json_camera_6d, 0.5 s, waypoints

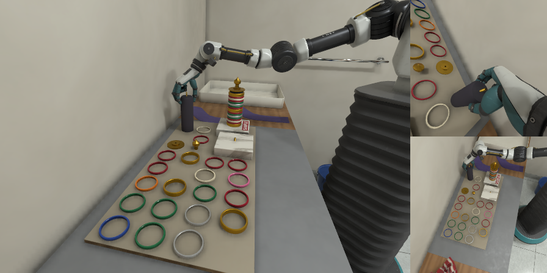R -86 -164 933, -1 89 45, -92 16 -35, 50, tips 15 11 124, 24 77 125, 6 76 125, -10 40 61, -21 40 55. Base. Camera 438, 2 -89 -45
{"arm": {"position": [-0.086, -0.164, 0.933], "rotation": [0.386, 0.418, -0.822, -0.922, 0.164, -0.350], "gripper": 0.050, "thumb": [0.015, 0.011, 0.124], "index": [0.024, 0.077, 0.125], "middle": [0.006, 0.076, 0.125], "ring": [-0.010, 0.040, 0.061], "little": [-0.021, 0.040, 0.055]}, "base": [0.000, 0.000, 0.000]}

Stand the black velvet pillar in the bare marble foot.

{"arm": {"position": [-0.064, -0.191, 0.896], "rotation": [0.546, 0.381, -0.746, -0.837, 0.238, -0.492], "gripper": 0.035, "thumb": [0.016, 0.030, 0.122], "index": [0.022, 0.065, 0.124], "middle": [0.006, 0.067, 0.123], "ring": [-0.010, 0.041, 0.057], "little": [-0.021, 0.041, 0.051]}, "base": [0.000, 0.000, 0.000]}
